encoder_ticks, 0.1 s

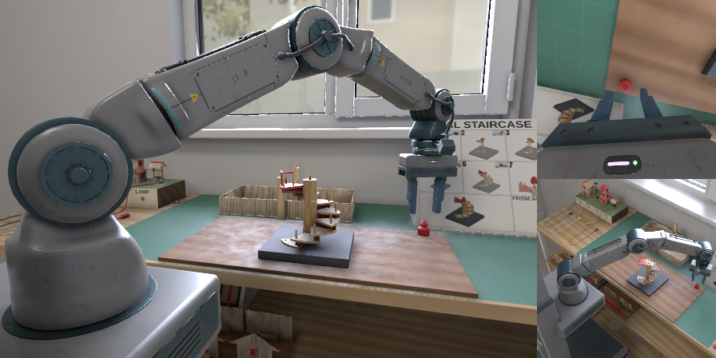R joints 39 58 -4 54 4 68 -62, 580 -441 72, 1 0 -100, -33 94 0, 46. Torso joints 410. Base. Camera -253 -333 272, 94 29 -17, 29 -96 -1
2487,2709,2000,2657,2096,2827,1343,46,410,0,0,2048

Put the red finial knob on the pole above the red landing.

2488,2722,2001,2658,2096,2812,1343,46,410,0,0,2048
